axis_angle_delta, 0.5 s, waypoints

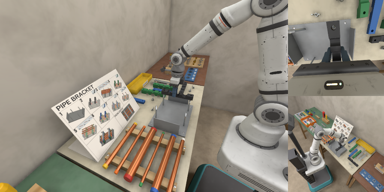R 494 12 118, 1 0 -100, 25 -97 0, 30. Base. Camera 185 661 558, 55 -63 -54, -77 -64 -4

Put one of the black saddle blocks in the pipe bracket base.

position: 0.0 0.0 -3.4; gripper: 0.0
base: 0.0 0.0 0.0
